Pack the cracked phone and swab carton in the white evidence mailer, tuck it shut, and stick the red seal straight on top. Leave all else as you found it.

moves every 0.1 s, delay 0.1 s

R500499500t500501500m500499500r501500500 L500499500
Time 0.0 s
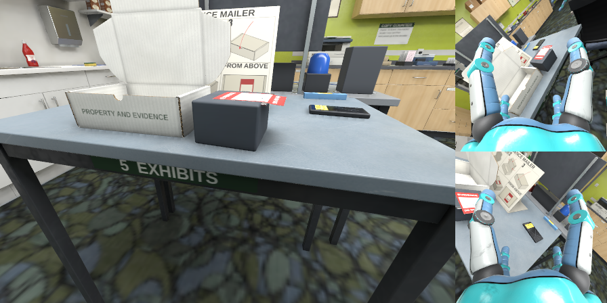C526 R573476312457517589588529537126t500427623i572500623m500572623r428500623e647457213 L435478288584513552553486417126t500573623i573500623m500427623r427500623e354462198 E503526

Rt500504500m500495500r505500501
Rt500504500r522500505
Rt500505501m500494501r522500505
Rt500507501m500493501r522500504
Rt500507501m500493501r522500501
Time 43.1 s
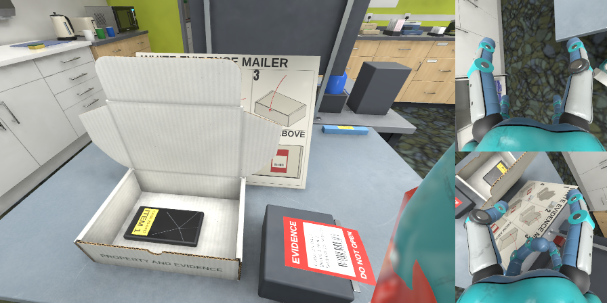C538 R513493340443582503505500600092t500447623i572500623m500553624r517500579e612440317 L375529239470574560589500545126t500573623i573500623m500427623r427500623e431544185 E458538

L502498498
hold
hold
hold
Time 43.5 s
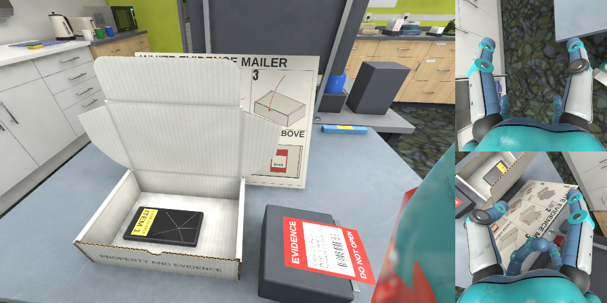C538 R513493340443582503505500600092t500447623i572500623m500553624r517500579e612440317 L375529239470574559589500545126t500573623i573500623m500427623r427500623e431544185 E458538

R500501500 L500501500 B500500500
R501505499e500507500 L501505499e501507501
R501513499e500513499 L501512499e501515502
R500519500e500519499 L500519500e501520502
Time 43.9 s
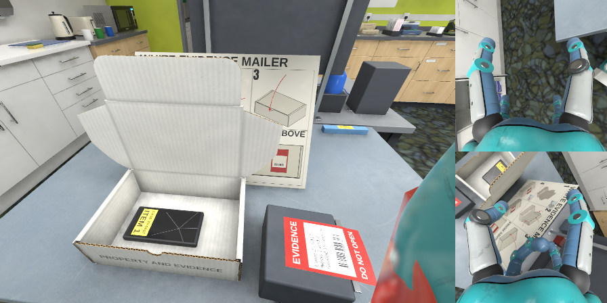C538 R513493340443582503505500600092t500447623i572500623m500553624r517500579e612440317 L375529239470574559589500545126t500573623i573500623m500427623r427500623e431544185 E458538

R500524500e499521501 L500524500e504523500
R500525499e499522501 L500526499e505523499
R500521499e500521500 L501522499e503522500
R500519500e500520500 L501519500e500521501
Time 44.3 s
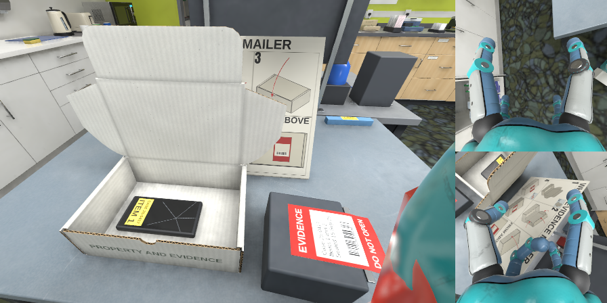C538 R513495340443582503505500600092t500447623i572500623m500553624r517500579e612439317 L375530239470574560589500545126t500573623i573500623m500427623r427500623e433545185 E458538

R501520500e500519499 L500519500e500521501
R501520500e500519499 L500520499e500521502
R500519499e499519499 L500520499e500522502
R500520499e499520500 L500520500e500522502
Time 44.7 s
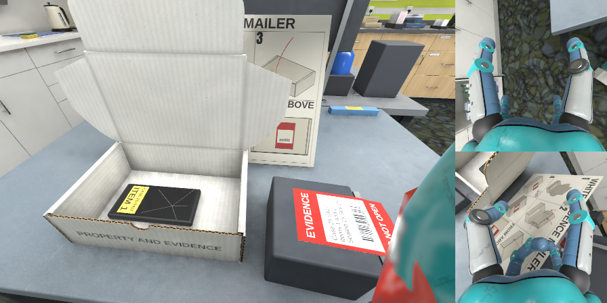C538 R513495340443582503505500600092t500447623i572500623m500553624r517500579e612440317 L375530239470574559589500545126t500573623i573500623m500427623r427500623e433546185 E458538

R500520500e499520500 L500520500e501521501
R501517500e500518499 L501517500e499520502
R501510500e500514497 L501510499e496517505
R500503499 L500503499
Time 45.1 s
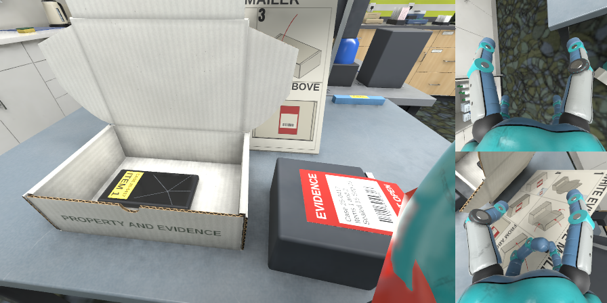C538 R513494340443582503505500600092t500447623i572500623m500553624r517500579e611438316 L375530239470575559589500545126t500573623i573500623m500427623r427500623e433545186 E458538

hold
hold
hold
hold
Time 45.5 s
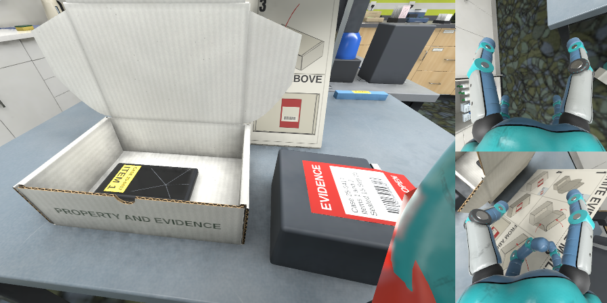C538 R513492340443582503505500600092t500447623i572500623m500553624r517500579e611437316 L375528239470574559589500545126t500573623i573500623m500427623r427500623e432544187 E458538

hold
Re499495497
R501499500
Re496488495
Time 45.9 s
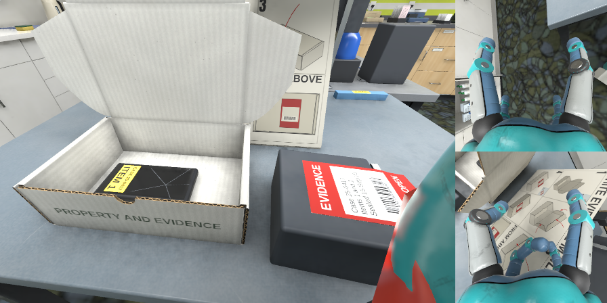C538 R513492340443582503505500600092t500447623i572500623m500553624r517500579e611436316 L375528239470575559589500545126t500573623i573500623m500427623r427500623e432544187 E458538

Re494483493
Re493482492
hold
Re497494497
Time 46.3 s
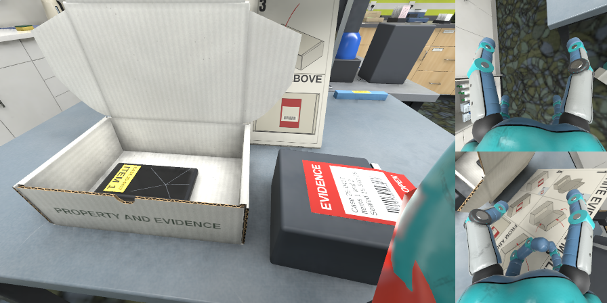C538 R513492340443582503505500600092t500447623i572500623m500553624r517500579e609430313 L375528239470574559589500545126t500573623i573500623m500427623r427500623e432544187 E458538

hold
hold
hold
hold
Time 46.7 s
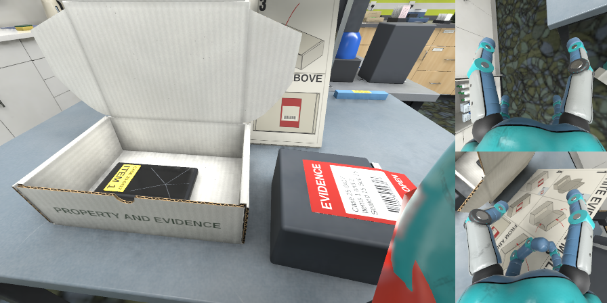C538 R513492340443582503505500600092t500447623i572500623m500553624r517500579e608428312 L375528239470574559589500545126t500573623i573500623m500427623r427500623e432544187 E458538

Re502504502
Re506513506
Re508518508
Re507518508
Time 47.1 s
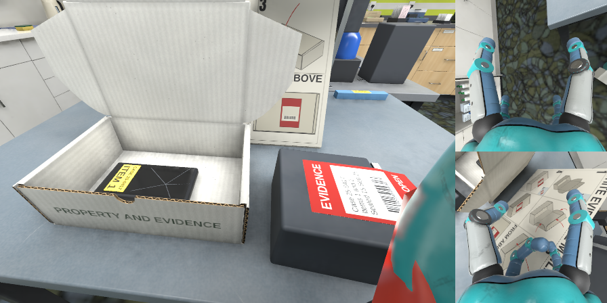C538 R513492340443582503505500600092t500447623i572500623m500553624r517500579e609431313 L375528239470574559589500545126t500573623i573500623m500427623r427500623e432544187 E458538

Re505514506
Re504512505
hold
Re502507504
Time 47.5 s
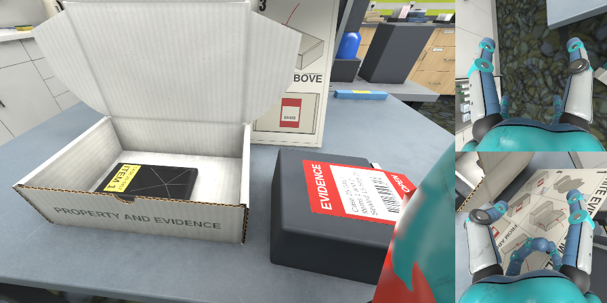C538 R513492340443582503505500600092t500447623i572500623m500553624r517500579e611437316 L375528239470574559589500545126t500573623i573500623m500427623r427500623e432544187 E458538

hold
R500499499e501506503
Re501506502
hold
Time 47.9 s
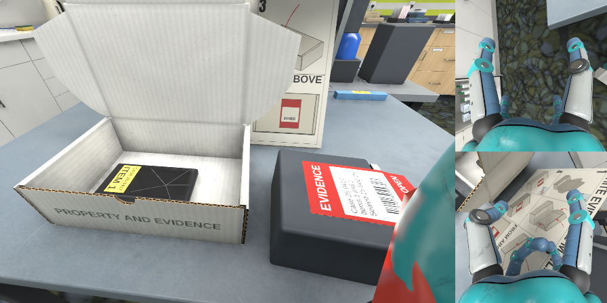C538 R513493340443582503505500600092t500447623i572500623m500553624r517500579e612440317 L375529239470574559589500545126t500573623i573500623m500427623r427500623e432544187 E458538

hold
hold
Re501505502
hold
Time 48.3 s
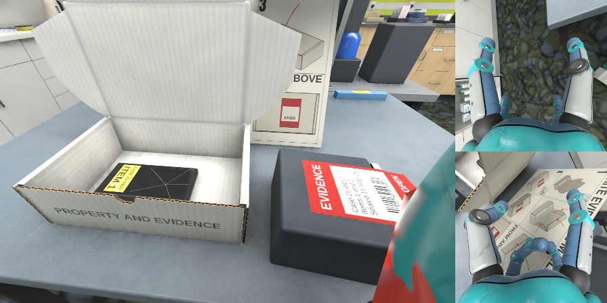C538 R513492340443582503505500600092t500447623i572500623m500553624r517500579e612440317 L375528239470574559589500545126t500573623i573500623m500427623r427500623e432544187 E458538

hold
hold
hold
Re500504503
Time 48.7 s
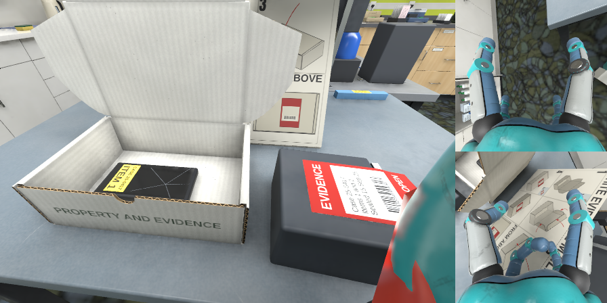C538 R513492340443582503505500600092t500447623i572500623m500553624r517500579e613441318 L375528239470574559589500545126t500573623i573500623m500427623r427500623e432544187 E458538

hold
hold
hold
Re500503502
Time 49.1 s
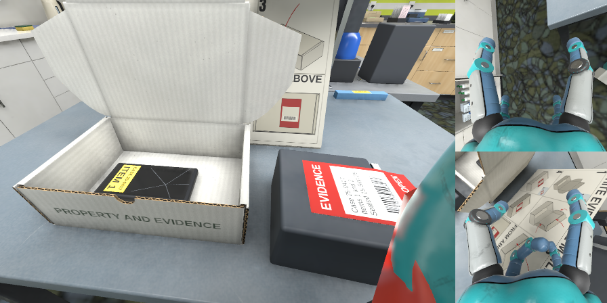C538 R513492340443582503505500600092t500447623i572500623m500553624r517500579e613443318 L375528239470574559589500545126t500573623i573500623m500427623r427500623e432544187 E458538

hold
hold
R501499500e500504502
Re500504501
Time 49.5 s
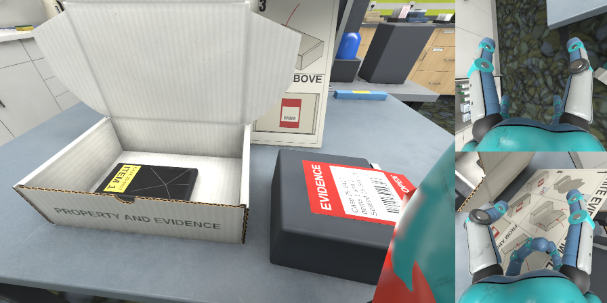C538 R513492340443582503505500600092t500447623i572500623m500553624r517500579e613443319 L375528239470574559589500545126t500573623i573500623m500427623r427500623e432544187 E458538

hold
hold
R501498500
R504489503
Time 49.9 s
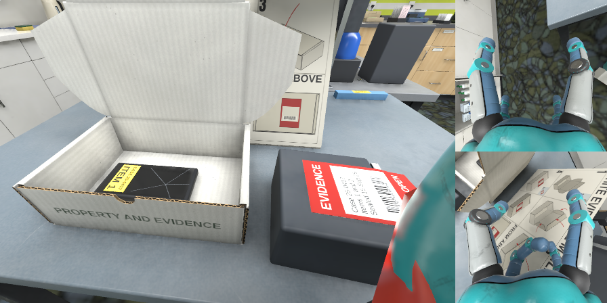C538 R513492340443582502505501600092t500447623i572500623m500553624r517500579e613444319 L375528239470574559589500545126t500573623i573500623m500427623r427500623e432544187 E458538

R508478508
R515466515500499500500
R524460522500498499500
R536470527500495499500
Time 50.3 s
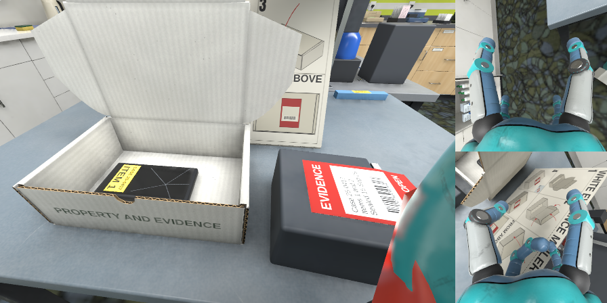C538 R517484343443582502505500600092t500447623i572500623m500553624r517500579e615445317 L375528239470574559589500545126t500573623i573500623m500427623r427500623e432544187 E458538

R546484530500493500500
R552493531500492500500
R554497530501491499500e507511494
R553499530501490498500
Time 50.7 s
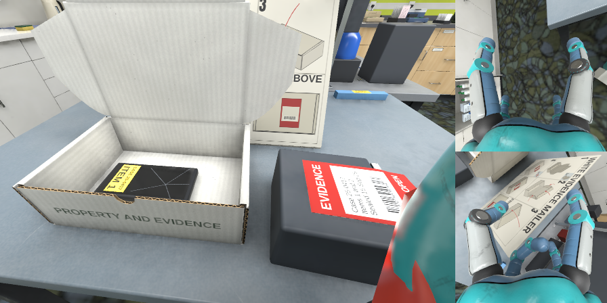C538 R532476354443582498497500600092t500447623i572500623m500553624r517500579e619448313 L375528239470574559589500545126t500573623i573500623m500427623r427500623e432544187 E458538

R552501530500490499500
R552506529500491499500
R552512527500492499500
R550521524501493499500
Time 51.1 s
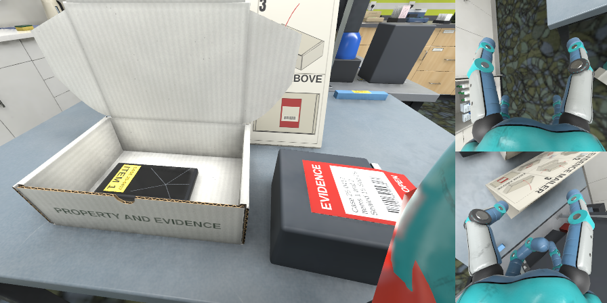C538 R558477369445583489481500598092t500447623i572500623m500553624r517500579e620449312 L375528239470574559589500545126t500573623i573500623m500427623r427500623e432544187 E458538

R548529522501494499500
R545535519500495499500
R543538516500495499500
R541539515501495499500
